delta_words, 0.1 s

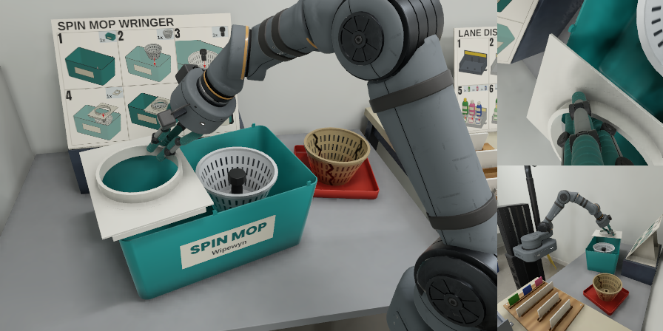R -170 451 662, -58 77 25, 81 54 21, 14. Camera 691, 1 59 80, 100 -2 0

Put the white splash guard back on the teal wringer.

R right 35 up 11 away 17 tipaway 0 close 6
